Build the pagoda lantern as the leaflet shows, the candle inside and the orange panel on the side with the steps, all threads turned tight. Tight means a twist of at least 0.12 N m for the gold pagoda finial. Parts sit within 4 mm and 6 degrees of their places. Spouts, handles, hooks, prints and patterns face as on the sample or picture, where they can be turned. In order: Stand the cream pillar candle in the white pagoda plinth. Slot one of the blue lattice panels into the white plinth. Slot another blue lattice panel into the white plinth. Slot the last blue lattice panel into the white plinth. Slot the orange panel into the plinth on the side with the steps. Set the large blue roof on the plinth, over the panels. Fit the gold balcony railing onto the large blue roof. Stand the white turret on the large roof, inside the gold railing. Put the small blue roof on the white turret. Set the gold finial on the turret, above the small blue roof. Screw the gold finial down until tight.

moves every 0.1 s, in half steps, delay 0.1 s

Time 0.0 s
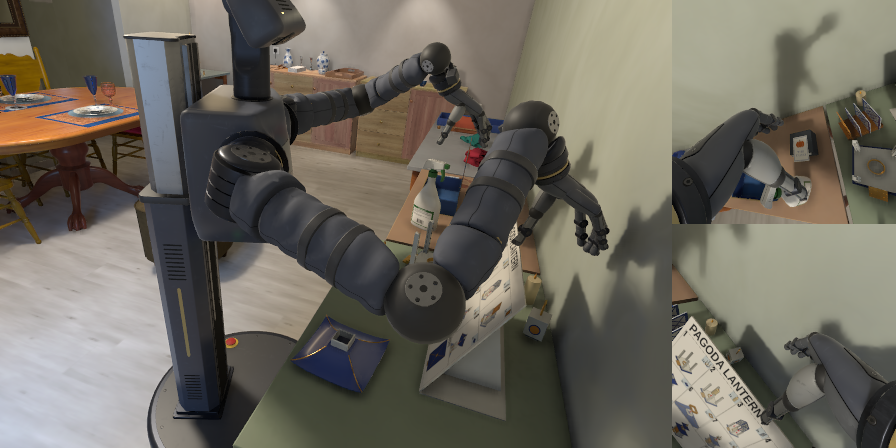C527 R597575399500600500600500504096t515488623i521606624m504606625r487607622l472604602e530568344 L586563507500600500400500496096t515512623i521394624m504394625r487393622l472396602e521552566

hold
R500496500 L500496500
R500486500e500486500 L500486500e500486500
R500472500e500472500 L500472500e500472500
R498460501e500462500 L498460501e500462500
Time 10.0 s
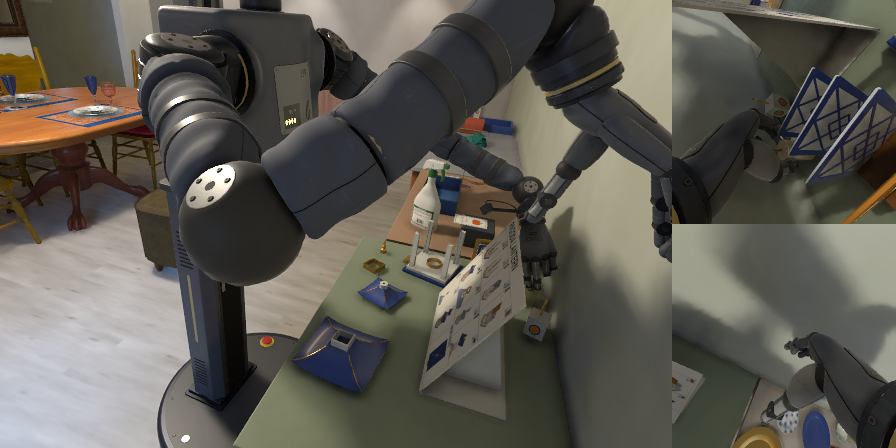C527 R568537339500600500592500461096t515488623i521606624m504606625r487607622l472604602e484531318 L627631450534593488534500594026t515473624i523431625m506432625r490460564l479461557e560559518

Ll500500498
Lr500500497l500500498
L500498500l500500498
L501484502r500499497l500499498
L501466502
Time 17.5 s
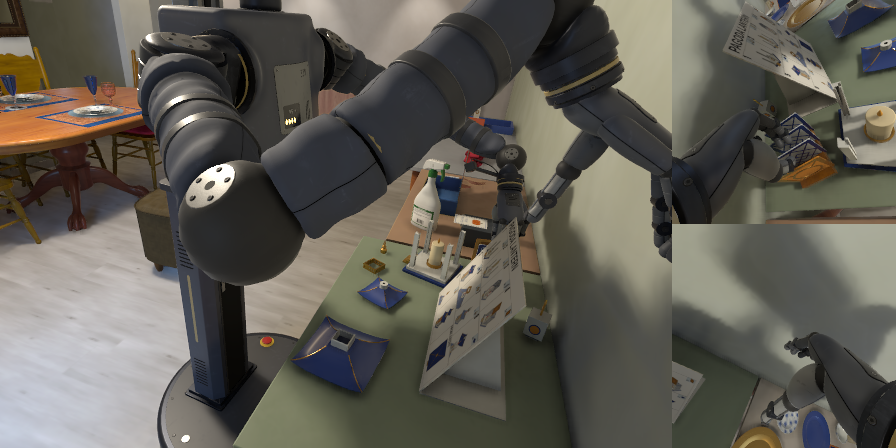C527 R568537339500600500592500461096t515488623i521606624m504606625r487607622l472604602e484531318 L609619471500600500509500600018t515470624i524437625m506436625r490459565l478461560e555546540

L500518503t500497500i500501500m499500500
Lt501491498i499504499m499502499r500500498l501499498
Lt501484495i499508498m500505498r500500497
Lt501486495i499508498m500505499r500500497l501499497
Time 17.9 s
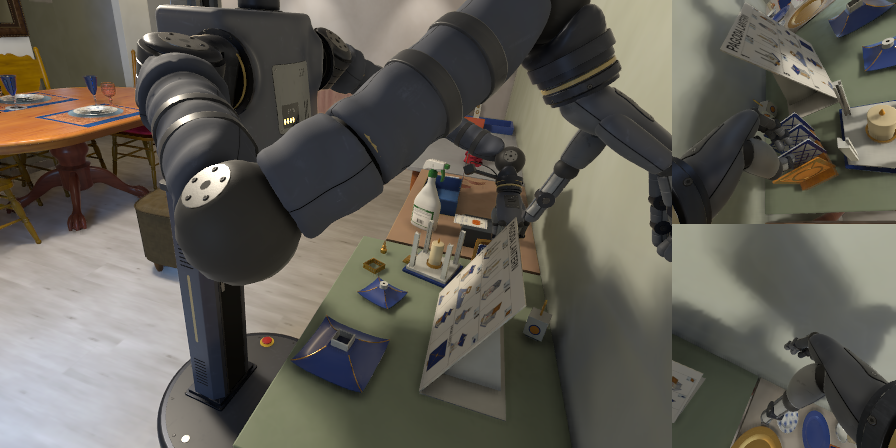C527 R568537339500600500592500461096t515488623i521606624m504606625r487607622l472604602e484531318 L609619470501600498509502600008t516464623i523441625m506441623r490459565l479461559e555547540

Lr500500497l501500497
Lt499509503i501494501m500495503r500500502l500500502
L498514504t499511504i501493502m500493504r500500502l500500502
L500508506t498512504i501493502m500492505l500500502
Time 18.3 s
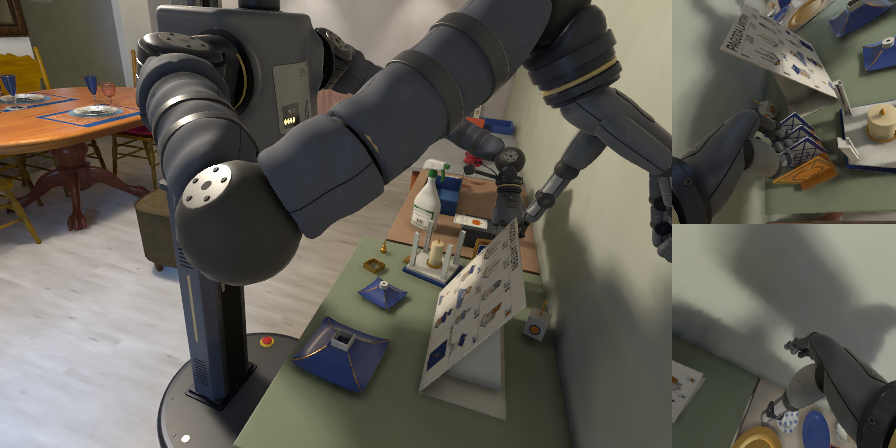C527 R568537339500600500592500461096t515488623i521606624m504606625r487607622l472604602e484531318 L609619470501600498509502600004t516462623i524442624m506444622r490460564l479461558e555547540

L501498504t499504501i500498500m500492504r500500502l500500501
L500482503t500499500i500501500m500494503
L499464493e505476506
L497446479m500502499
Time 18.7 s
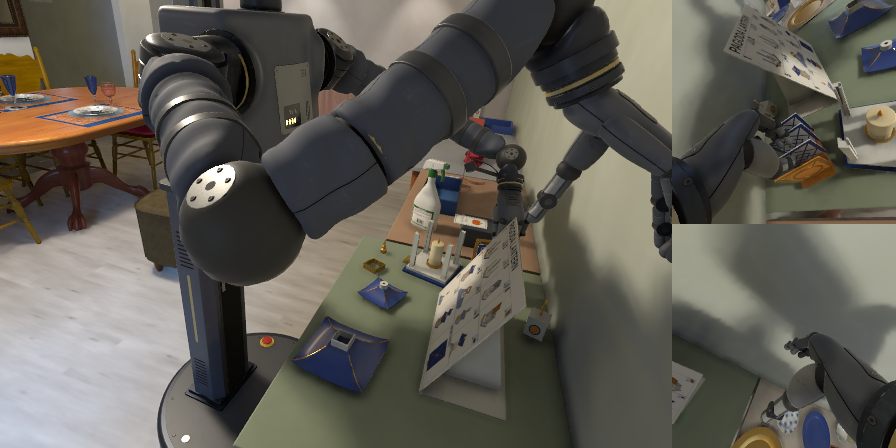C527 R569537339500600500592500461096t515488623i521606624m504606625r487607622l472604602e484531318 L609617471500600500509500600017t515469625i524438626m506435627r490460566l479461559e555546540

L493454458m500504498
L492488441
L492516438
L495522454
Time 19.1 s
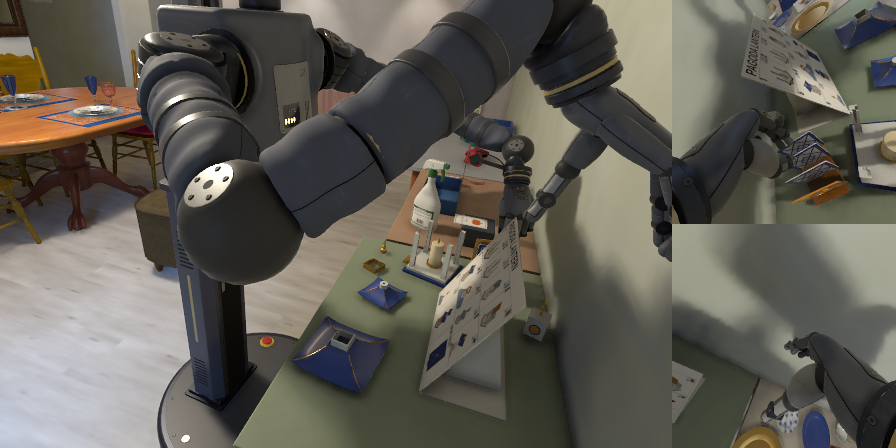C527 R568537339500600500592500461096t515488623i521606624m504606625r487607622l472604602e484531318 L608611461500600500509500600014t515468625i524439626m506438625r490460566l479461559e558543538

L498514473
hold
L497500497
hold
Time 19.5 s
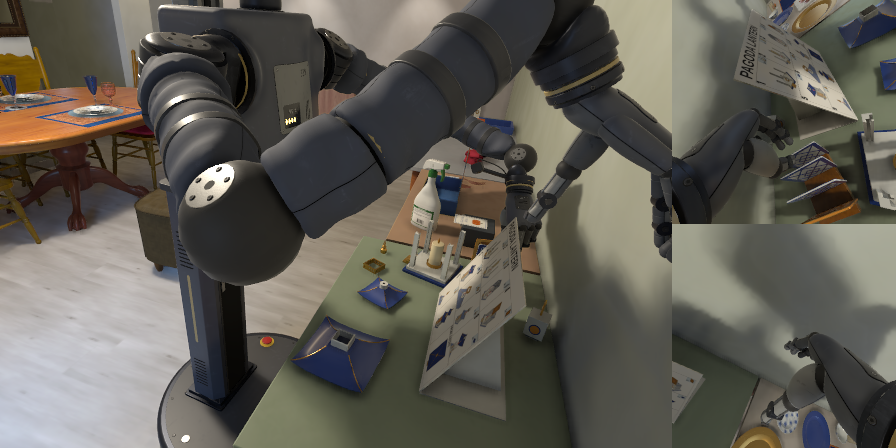C527 R568537339500600500592500461096t515488623i521606624m504606625r487607622l472604602e484531318 L608613456500600500509500600014t515468625i524439626m506438625r490460566l479461559e559546534

hold
L500512500
L500524500500502500500
L502528499
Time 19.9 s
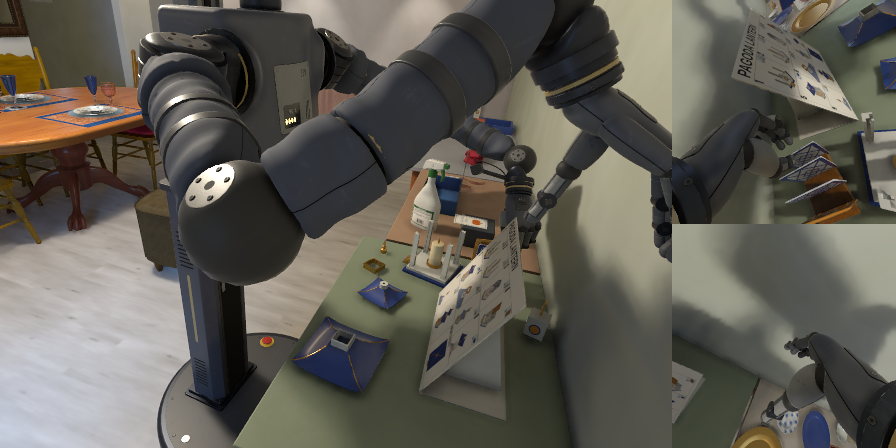C527 R568537339500600500592500461096t515488623i521606624m504606625r487607622l472604602e484531318 L608615456500600500509500600014t515468625i524439626m506438625r490460566l479461559e559546534

L502528499
L500522500
L500518500
L500510500
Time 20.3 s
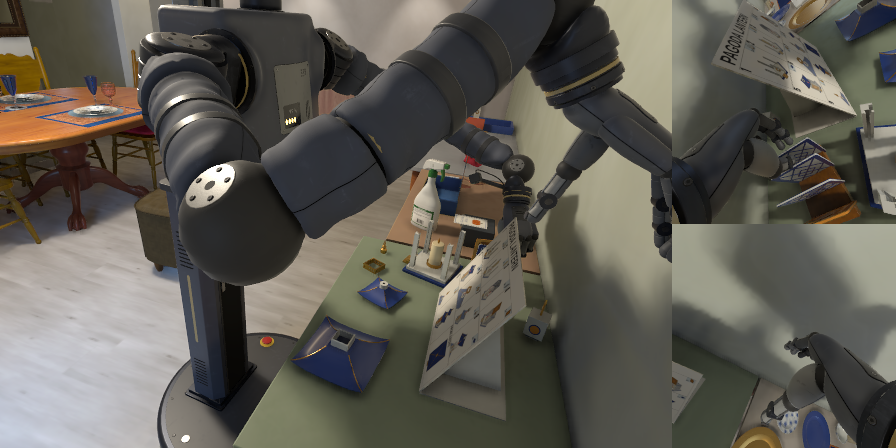C527 R568537339500600500592500461096t515488623i521606624m504606625r487607622l472604602e484531318 L608620456500600500510500600014t515468625i524439626m506438625r490460566l479461559e559549532

hold
hold
hold
hold
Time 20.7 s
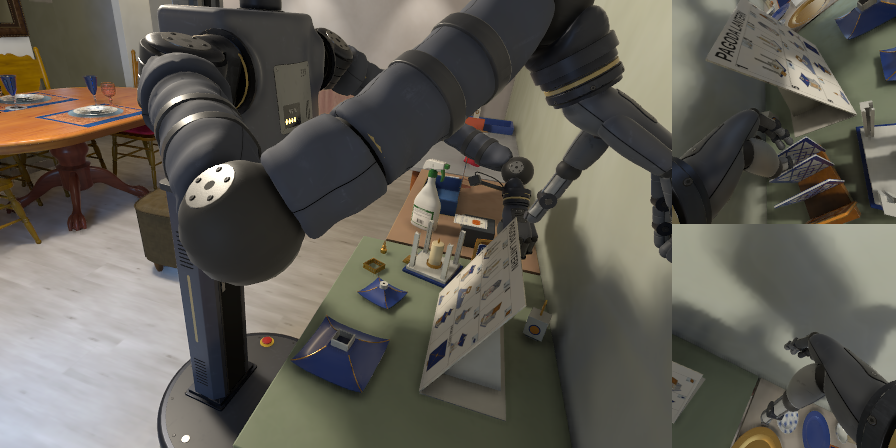C527 R568537339500600500592500461096t515488623i521606624m504606625r487607622l472604602e484531318 L608621456500600500510500600014t515468625i524439626m506438625r490460566l479461559e559550531

hold
hold
hold
Lt500496500i500504500m500503500
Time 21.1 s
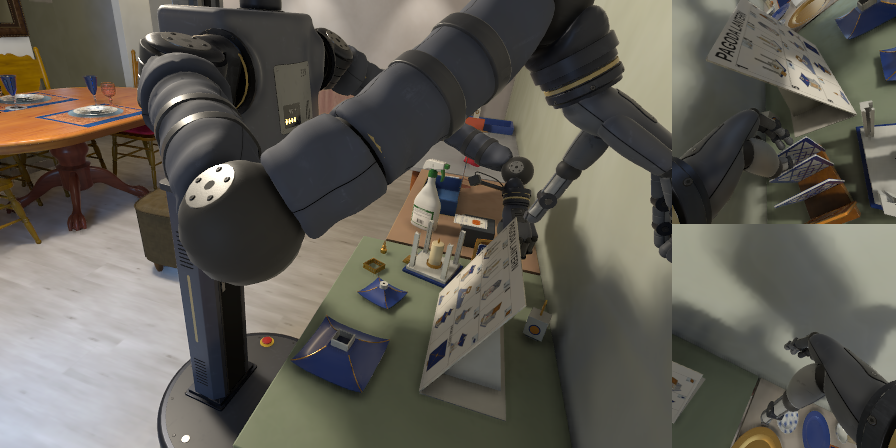C527 R568537339500600500592500461096t515488623i521606624m504606625r487607622l472604602e484531318 L608621456500600500510500600014t515468625i524439626m506438625r490460566l479461559e559550531

L500500503t500493500i500506500m500505500
Lt500493499i500507499m500505500
Lt500493499i500507499m500505500
Lt500495500i500505500m500505500
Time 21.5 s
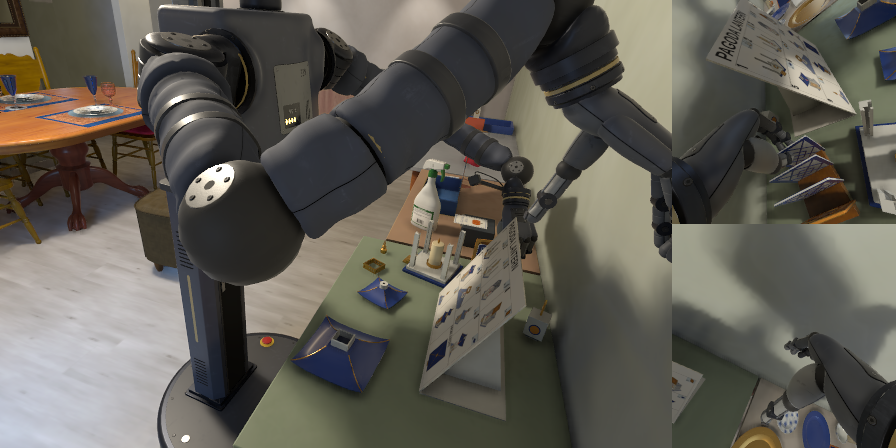C527 R568537339500600500592500461096t515488623i521606624m504606625r487607622l472604602e484531318 L608621456500600500510500600002t515461625i524445625m506443625r490460566l479461559e559550531

Lt500500499i499500500m500505500
Lt500495498i498502499m500501499
L500500500t501487495i498505497m500503497r500500497l500500498
Lt502481493i498508497m499505496
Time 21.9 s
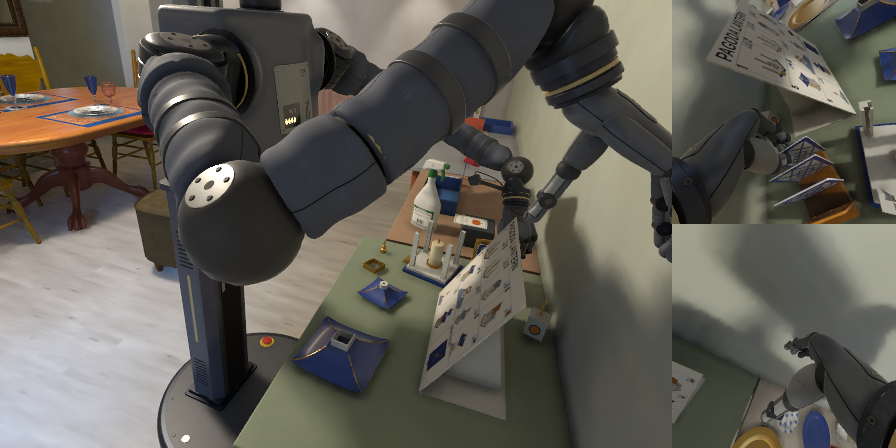C527 R568537339500600500592500461096t515488623i521606624m504606625r487607622l472604602e484531318 L608621456500600500510500600000t515461624i523446626m506446626r490460566l479461559e559550531

Lt502482493i498509496m499507496r500500497l501500497
Lr500500497
Lt502484494r500500497l501499498
Lr500500497l500500498
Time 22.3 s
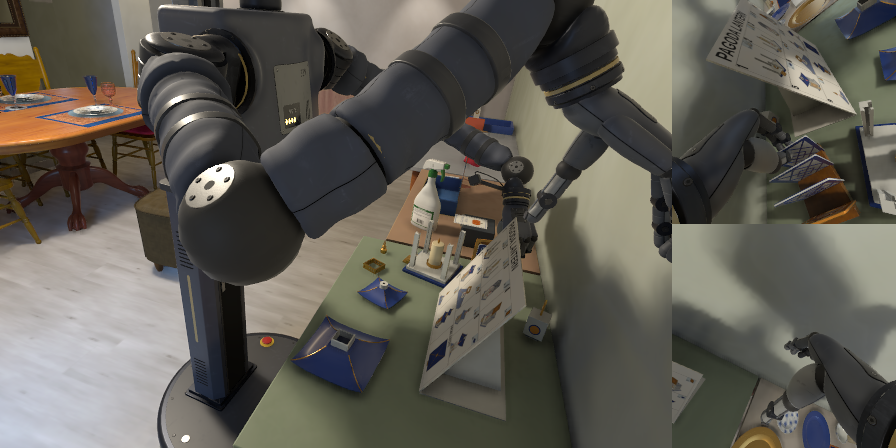C527 R568537339500600500592500461096t515488623i521606624m504606625r487607622l472604602e484531318 L608621456500600500510500600000t515459624i523446625m506446625r490460562l479461556e559550531

Lr500500497l500500498
L500488500
L500474500r500499497l500499498
L501450504e504470517
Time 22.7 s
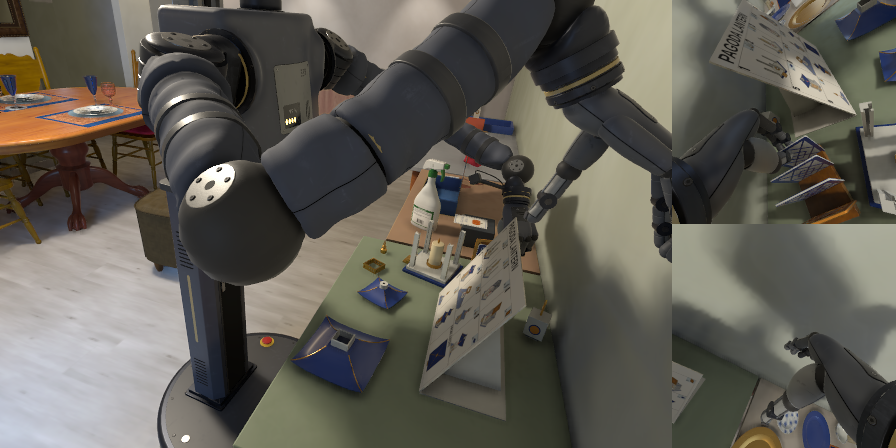C527 R568537339500600500592500461096t515488623i521606624m504606625r487607622l472604602e484531318 L608619456500600500510500600000t515459624i523446625m506446625r490460559l479460554e559549532

L502430512
L497412518500504500500r499499499l500499498
L488402523498508501500
L472402532498516501500
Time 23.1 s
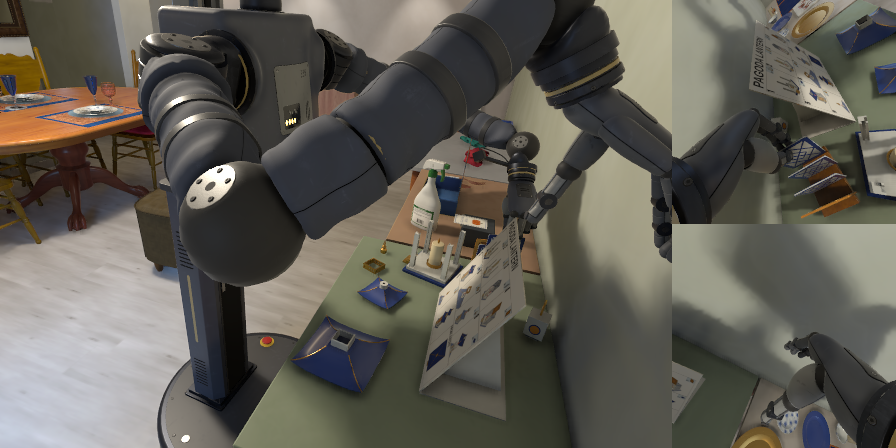C527 R568537339500600500592500461096t515488623i521606624m504606625r487607622l472604602e484531318 L607604458500600500512500599000t515459624i523446625m506446625r490459557l478459552e559543536

L455412543498524501500r500499499
L441430558497532503500
L435446571497536503500
L430460578497540503500e457464558
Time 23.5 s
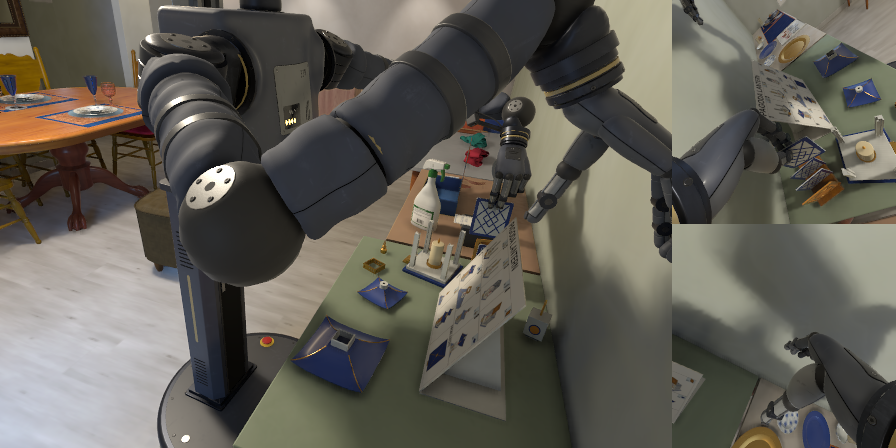C527 R568537339500600500592500461096t515488623i521606624m504606625r487607622l472604602e484531318 L597586469500600498530502595000t515459624i523446625m506446625r490458556l478458551e555535546

L430474581497542503500
L440498572497536503500
L453524556497528503500
L470538536498518504500
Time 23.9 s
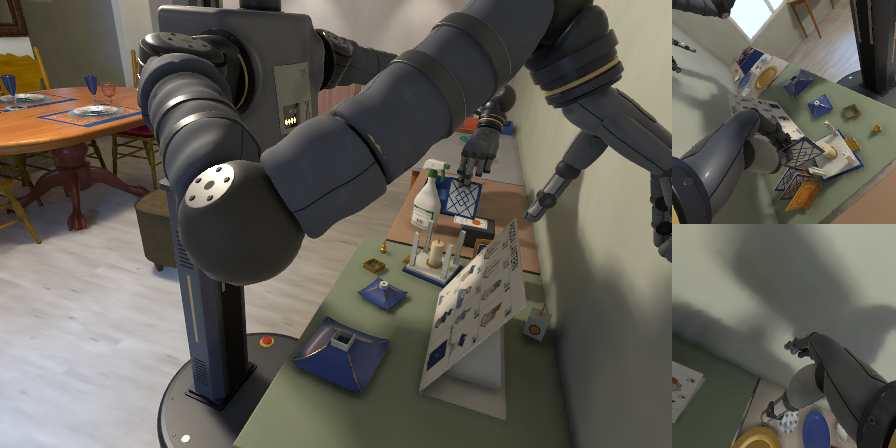C527 R568537339500600500592500461096t515488623i521606624m504606625r487607622l472604602e484531318 L583583484499600496554504584000t515459624i523446625m506446625r490458556l478458551e545529557

L487538516500510503500
L497526505
L497512500
L500504500
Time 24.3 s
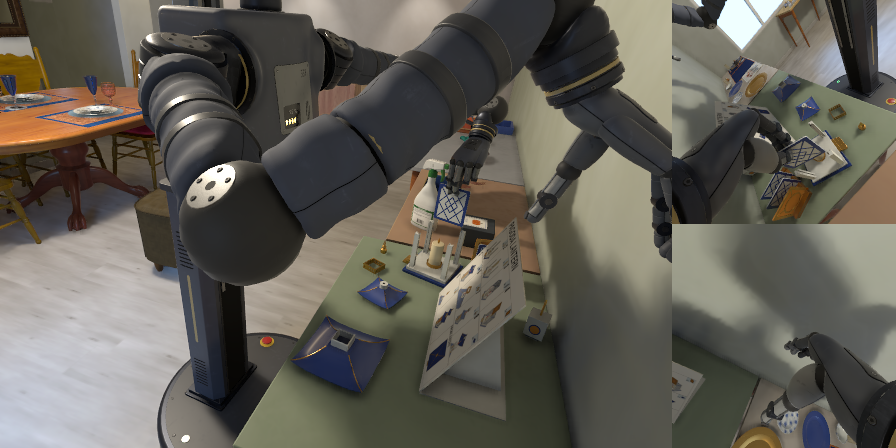C527 R569537339500600500592500461096t515488623i521606624m504606625r487607622l472604602e484531318 L580589487497600495560506580000t515459624i523446625m506446625r490458556l478458551e543529559

hold
hold
L500502500501496502500
L500506500503492500500
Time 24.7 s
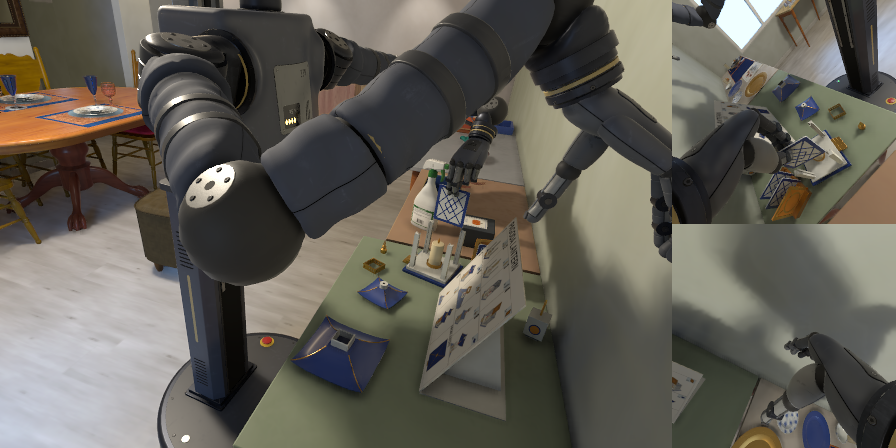C527 R568537339500600500592500461096t515488623i521606624m504606625r487607622l472604602e484531318 L580590487497600496560505580000t515459624i523446625m506446625r490458556l478458551e543529559

L501506502504492499500
L501506502503494500500t501484494i499508497m500507497
L501504502
L500504500500498500500
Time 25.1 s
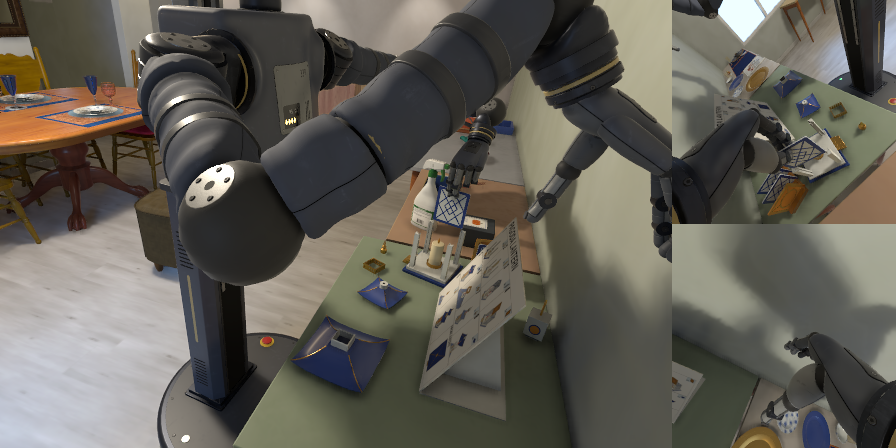C527 R568537339500600500592500461096t515488623i521606624m504606625r487607622l472604602e484531318 L581591488497600498555504583000t515459624i524447625m506446625r490458556l478458551e543529559

hold
hold
hold
L498500501499496498500
L498500501497492497500
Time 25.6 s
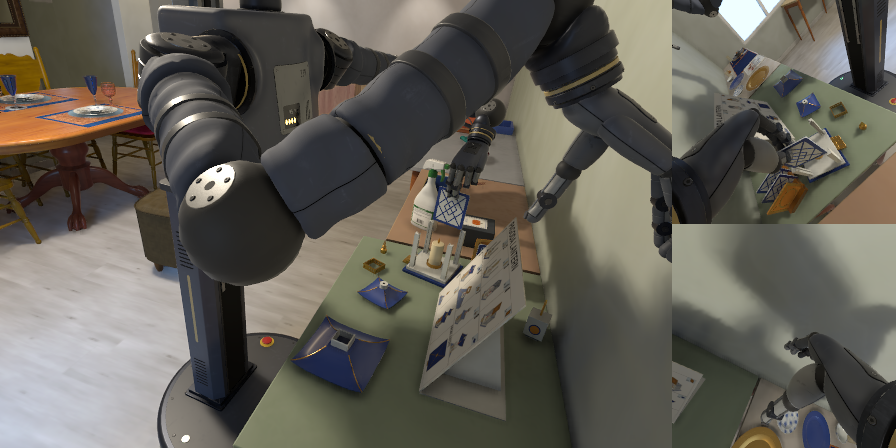C527 R568537339500600500592500461096t515488623i521606624m504606625r487607622l472604602e484531318 L581592488497600497555504584000t515459624i525447625m507445625r490458556l478458551e543529559

L498506501
L500510500497496500500
L500514500
L500514500500500500500
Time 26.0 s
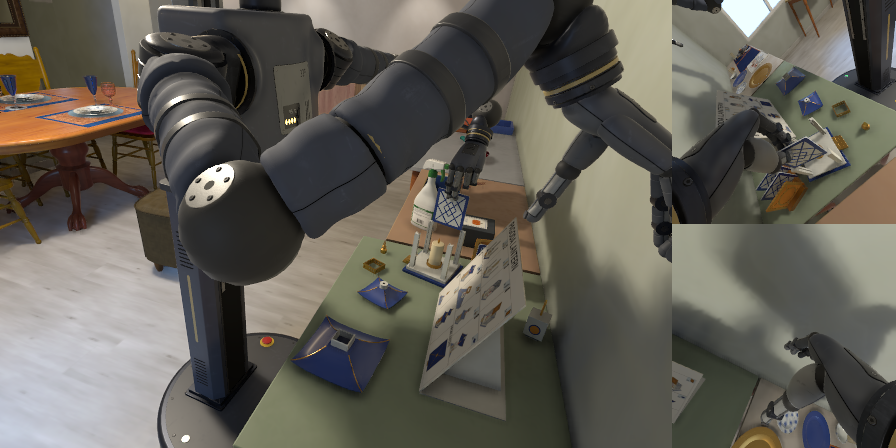C527 R568537339500600500592500461096t515488623i521606624m504606625r487607622l472604602e484531318 L581593488498600496551504586000t515459624i525447625m507445625r490458556l478458551e541529560

hold
hold
hold
L500516500
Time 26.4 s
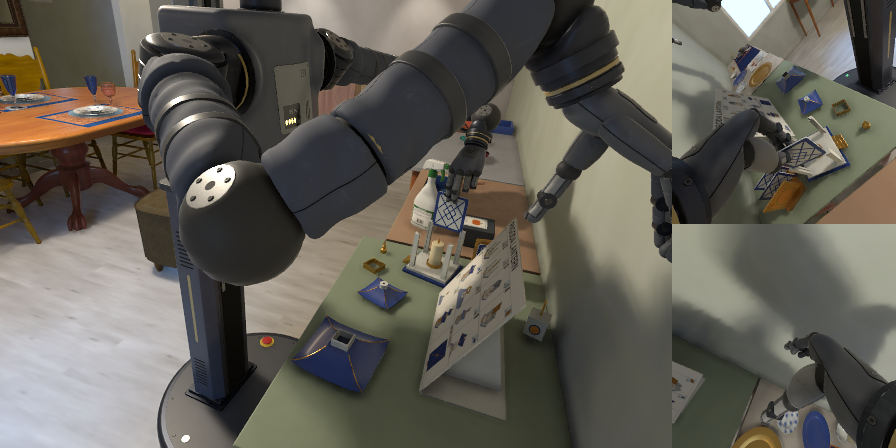C527 R568537339500600500592500461096t515488623i521606624m504606625r487607622l472604602e484531318 L581595488498600496551504586000t515459624i525447625m507445625r490458556l478458551e541529560

L500536500
L500554500
L500562500
L500564500
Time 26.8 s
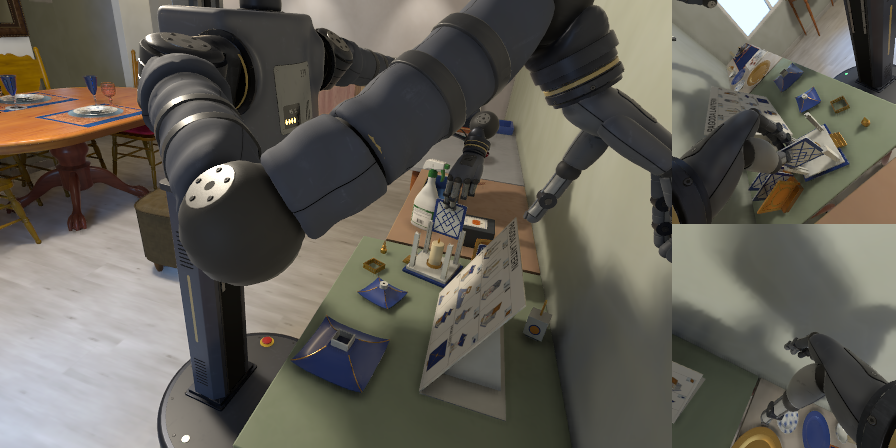C527 R568537339500600500592500461096t515488623i521606624m504606625r487607622l472604602e484531318 L581601488498600496551505586000t515459624i525447625m507445625r490458556l478458551e542532559

L500560500
L500550500
L500536500
L500524500
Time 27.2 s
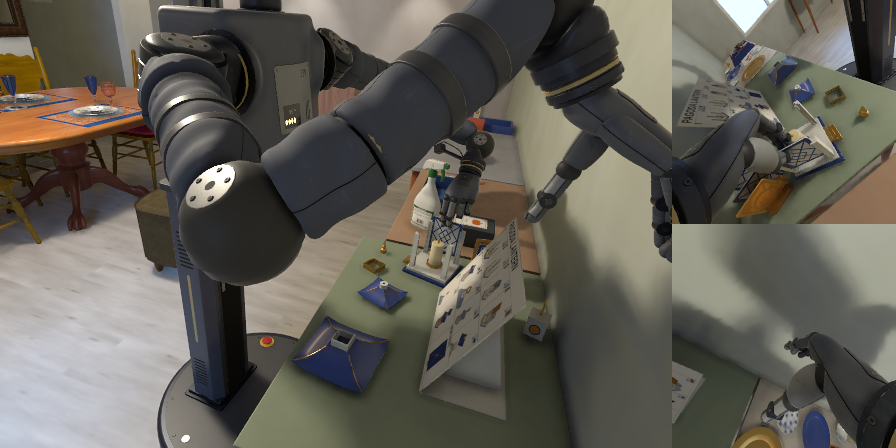C527 R568537339500600500592500461096t515488623i521606624m504606625r487607622l472604602e484531318 L581614488498600496552505586000t514459624i525447625m507445625r490458556l478458551e544537556

L500516500
L498508501
hold
hold
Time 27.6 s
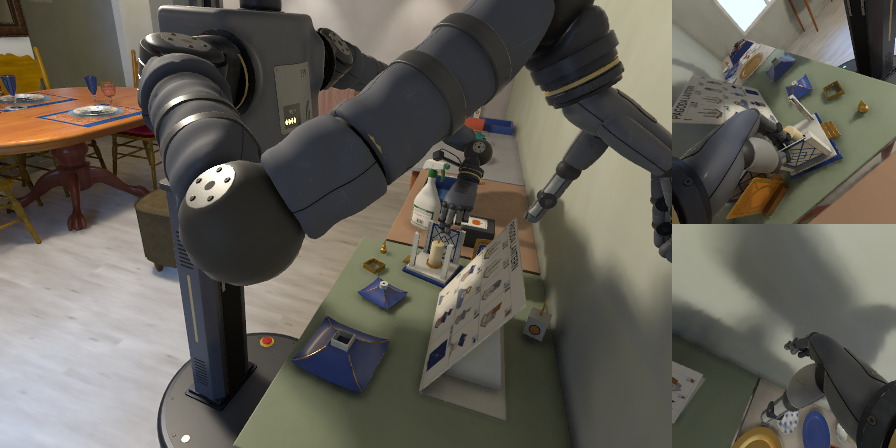C527 R568537339500600500592500461096t515488623i521606624m504606625r487607622l472604602e484531318 L581618488498600496551505586000t514459624i525447625m507445625r490458556l478458551e544539556

Lt502488496i498506498m499506497
L500498500t501496499i499502499m500502499
L500496500t500501500i500499500m500499500
L500492500t500502500i500498500m500498500
L500480500t500503500i500497500m500497500e501484504
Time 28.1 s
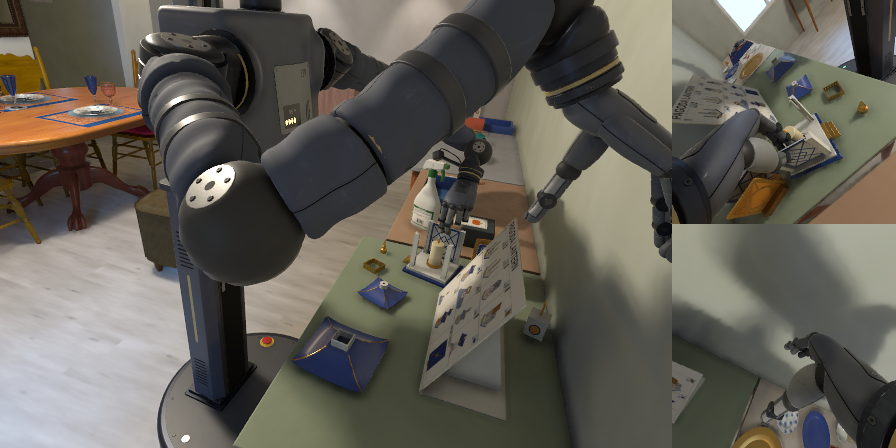C527 R568537339500600500592500461096t515488623i521606624m504606625r487607622l472604602e484531318 L581618488498600496551504586000t515460624i524446625m507445625r490458556l478458551e544538556

L503468497500498500500t500504500i500496500m500496500
L512454487500492500500t500512500i500488500m500489500r500500503l500501504
L525448474500486500500t500512500i500488500m500489500r500501504l500501503
L549462453503476500500r500502507l501502506
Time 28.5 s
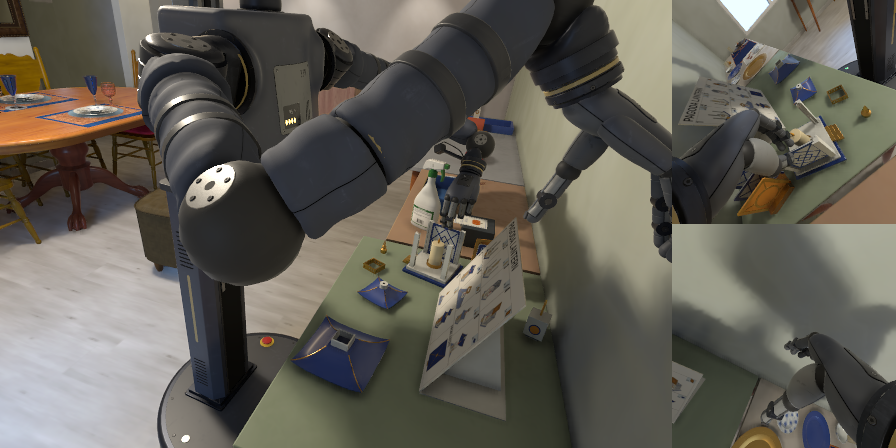C527 R568537339500600500592500461096t515488623i521606624m504606625r487607622l472604602e484531318 L582612487498600496549504587011t514466624i524440625m506439625r490458557l478459552e544535557

L569484433504468499500r500501504l500501503
L580498421504464499500t501502500r500500503l500500503
L580504424504464499500r500500502l500500502
L566514436502468499500r500501503e537516448
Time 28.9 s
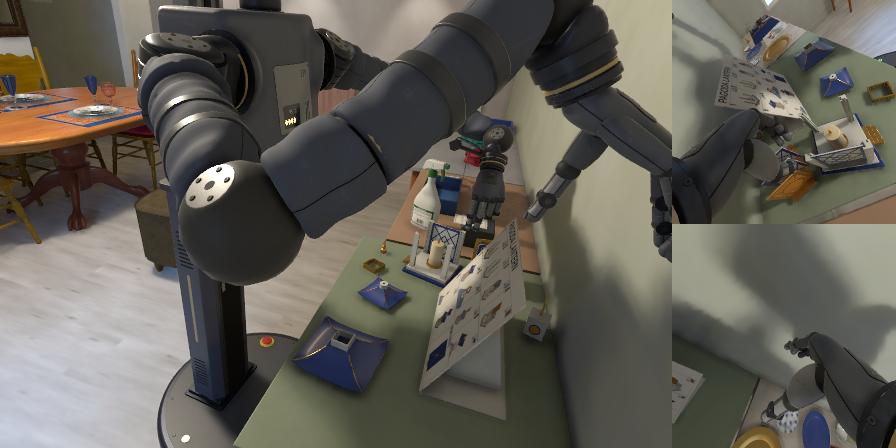C527 R568537339500600500592500461096t515488623i521606624m504606625r487607622l472604602e484531318 L595607474499600498530502595028t514475624i524431625m506431625r490459563l478460557e551539549

L551522452502474499500i499500500r500500502
L534526469502482499500r500500502l501500501
L520524480502490499500r500500501
L509514492
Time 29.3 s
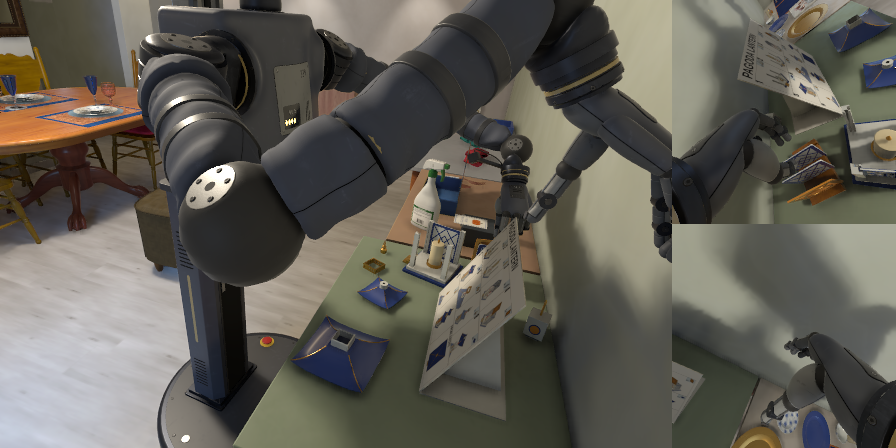C527 R568537339500600500592500461096t515488623i521606624m504606625r487607622l472604602e484531318 L606610464499600500512501599029t515475624i524431625m506431625r490460565l478461558e558542539

L502504499
hold
hold
L500514500t500496500i500504500m500504500
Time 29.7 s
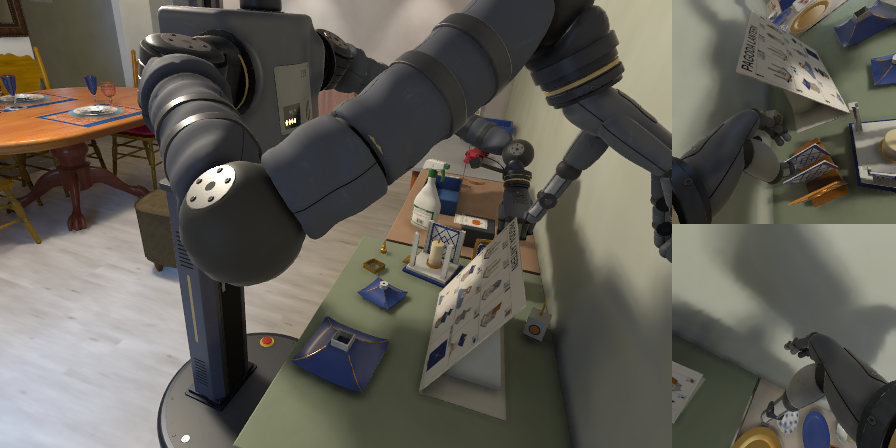C527 R568537339500600500592500461096t515488623i521606624m504606625r487607622l472604602e484531318 L608612463500600500509500600029t515475624i523431625m506431625r490460566l479461559e558543538

L501528502500500497500t500495500m500505500
L498532501t500495500i500505500m500505500
L500530503t500495500i500505500m500505500
L500526500t500496500i500505500m500505500
